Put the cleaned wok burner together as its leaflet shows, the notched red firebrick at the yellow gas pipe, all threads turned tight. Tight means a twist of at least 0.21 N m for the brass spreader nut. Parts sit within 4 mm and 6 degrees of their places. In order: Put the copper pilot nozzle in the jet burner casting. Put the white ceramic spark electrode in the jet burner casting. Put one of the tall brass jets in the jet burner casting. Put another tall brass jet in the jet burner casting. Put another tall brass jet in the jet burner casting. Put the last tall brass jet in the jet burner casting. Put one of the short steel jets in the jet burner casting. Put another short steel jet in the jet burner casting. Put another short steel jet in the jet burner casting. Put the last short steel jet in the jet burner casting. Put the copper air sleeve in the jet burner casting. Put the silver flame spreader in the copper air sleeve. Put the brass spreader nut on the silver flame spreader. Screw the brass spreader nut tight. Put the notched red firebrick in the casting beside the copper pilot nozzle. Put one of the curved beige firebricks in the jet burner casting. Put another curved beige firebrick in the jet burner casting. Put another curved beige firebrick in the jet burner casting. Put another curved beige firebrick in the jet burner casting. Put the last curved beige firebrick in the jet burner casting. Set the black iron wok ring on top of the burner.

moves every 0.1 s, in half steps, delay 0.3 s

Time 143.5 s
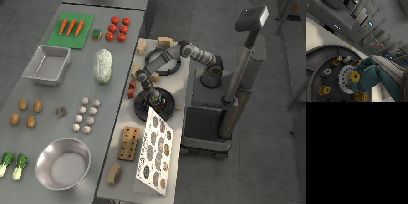C557 R500869498492600504589508456033t512517604i518562605m504562606e547796540

hold
hold
hold
Ri500501501m500499500
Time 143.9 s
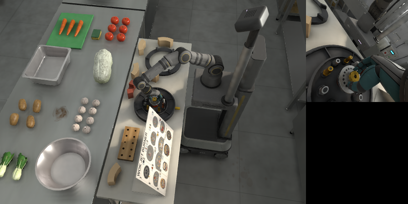C557 R500869498492600499599508509033t512517604i518562605m504562606e543803533

Rt500504501i500496501m500494500
hold
Ri500493500m500494500
R500498500500510500500t500505500
R500498500500548500500t501515496i499489497m500495498
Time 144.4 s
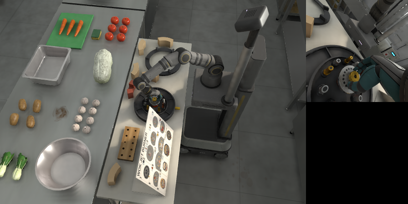C557 R500869498493600499599507511032t512517604i518562606m504561606e543803532

R501500498499594502500t503527490i499482493m500491496
R501500498499630502500t504529488i499480492m500490495e527452548
R501498498500650500500t503525490i499483493m500491496
R500498497498656499500t503523491i499485494m500493497
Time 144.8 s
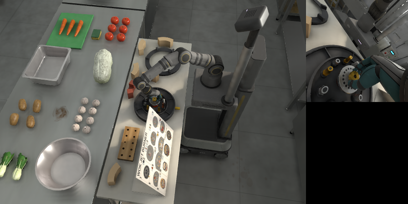C557 R500869498492600501600508499022t512522605i518556606m504556605e543802535

R498496499498658499500t502524491
R498496499498658499500t502523492i499486495
R498496499498658499500t502522492m501494498
R497498500500660500500
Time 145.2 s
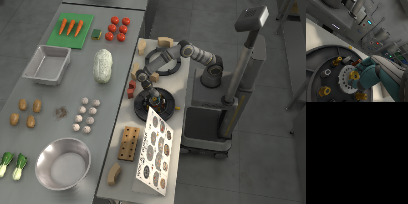C557 R500869498494600506569509428020t513522604i519555605m503555604e551791542

R497498500500658500500t502521493i498487496m501495498
R496498502499650502500i498488496
R498498503500638503500
R498498503500626503500t502520493
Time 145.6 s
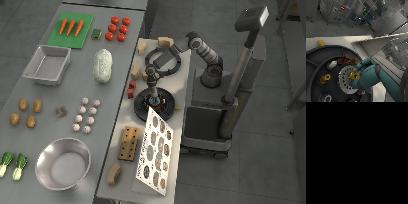C557 R500869498501600508500508400021t513522604i519555605m504555605e561782544

R498498503500614503500t502521493i499486496m500493498
R498498503499604502500t503523492i499484495
R499498502499598502500t503524491i499482494m500491497
R499498502499600502500t502523492
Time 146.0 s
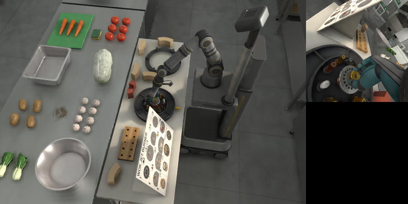C557 R500870498507600506429509430021t512523604i518556605m504556605e574775538

R498498503502604501500t502522492i499483494e535512409
R497498505503612502500
R497498505506628502500
R498496506506644502500
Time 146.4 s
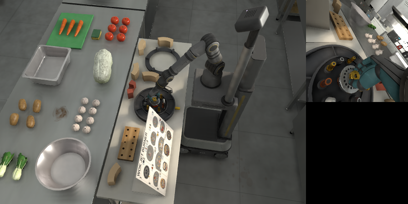C557 R500870497509600500403509479020t512523604i518556605m503556605e580774528

R498496506506654502500
R498496506506658502500t501521493i499484495m501493498
R501498506504658501500
R502498504503658500500t501521493i500487496m501495498
